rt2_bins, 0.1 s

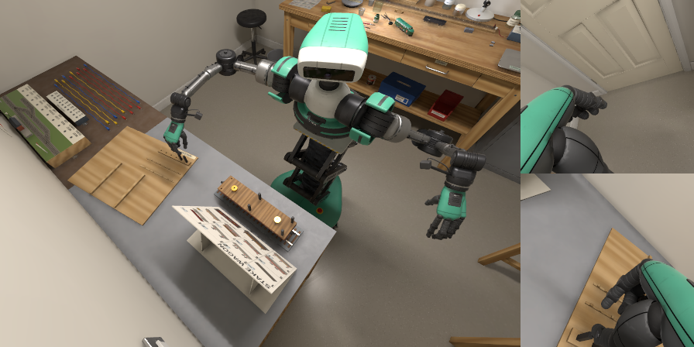R 553 -411 978, 0 1 -100, 98 18 1, 11, tips 15 29 124, 15 65 126, 6 44 74, -10 40 66, -21 39 60. L 240 539 1029, 0 0 -100, -90 -43 0, 96, tips 15 12 123, 21 -106 124, 4 -106 125, -13 -107 122, -28 -104 102. Base. Camera 825 348 1826, -39 -39 -84, -65 76 -5

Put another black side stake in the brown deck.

0 130 118 119 129 129 129 227 128 128 128 128 128 128 128 128 128 128 128 128 128 128 128 128 128 128 128 128 128 0 128 128 128 128 128 128 128 128 128 128 128 128 128 128 128 128 128 128
